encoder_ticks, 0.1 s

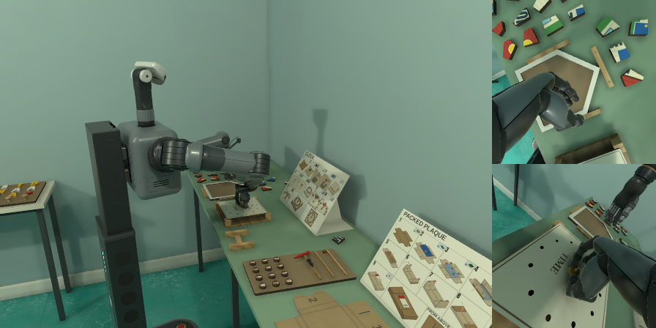R joints 73 31 -94 90 90 -30 -16, 502 100 41, -4 0 -100, 9 100 -1, 8, tips 16 28 108, 25 62 109, 6 44 64, -13 41 58. L joints 24 46 -13 87 56 -92 104, 599 355 108, 9 -71 -70, -8 -71 70, 29, tips 17 -24 124, 26 -69 125, 6 -70 125, -15 -70 121. Torso joints 707. Base. Camera -291 -1381 830, 46 83 -32, 87 -49 -2
2884,2396,976,3074,3077,1709,1867,8,16,28,108,25,62,109,6,44,64,-13,41,58,2318,2572,1903,3033,2686,998,3231,29,17,-24,124,26,-69,125,6,-70,125,-15,-70,121,707,0,0,2048

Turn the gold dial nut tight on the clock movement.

2839,2348,1081,2976,3209,1550,1565,11,16,25,108,25,64,108,6,44,65,-13,41,58,2319,2572,1903,3031,2686,998,3231,29,17,-24,124,26,-70,125,6,-70,124,-15,-70,121,706,0,0,2048
